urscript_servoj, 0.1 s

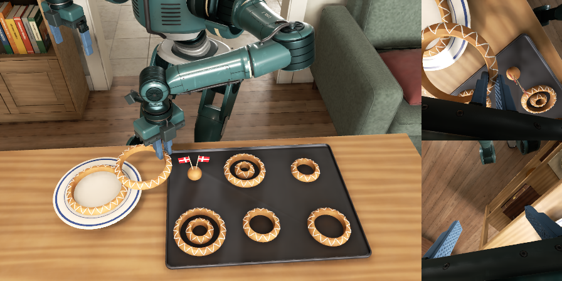R joints 98 46 -75 129 -72 103 -95, 318 -152 239, 0 0 -100, 0 100 0, 110. L joints 107 53 -113 108 -83 79 -58, 442 246 126, 0 0 -100, -94 34 0, 14. Torso joints 363. Base. Camera 904 663 802, -59 -36 -72, -52 86 0
servoj([1.7114, 0.8115, -1.3021, 2.2514, -1.2563, 1.7932, -1.6534]) # right
rq_move(0) # right
servoj([1.8733, 0.9244, -1.9682, 1.8790, -1.4424, 1.3731, -1.0130]) # left
rq_move(222) # left
set_torso([0.363])
set_base([0.000, 0.000, 0.0000])

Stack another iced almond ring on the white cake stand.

servoj([1.7109, 0.8125, -1.3017, 2.2513, -1.2562, 1.7925, -1.6543]) # right
servoj([1.8133, 0.7511, -1.9356, 1.7157, -1.4243, 1.3444, -1.0021]) # left
rq_move(231) # left
set_base([0.000, 0.000, 0.0002])
